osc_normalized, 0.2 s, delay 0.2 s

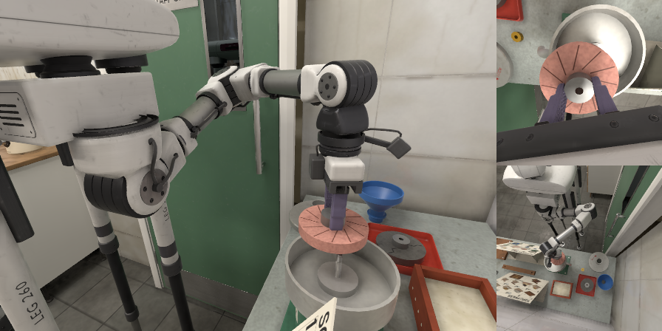R 563 141 254, 0 -1 -100, 33 -94 1, 39. Base. Camera 595 -263 513, -40 83 -38, 91 42 -5

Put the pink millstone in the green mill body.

[0.015, -0.026, -0.032, -0.009, 0.000, 0.015, 0.48, 0.000, 0.000, 0.000]
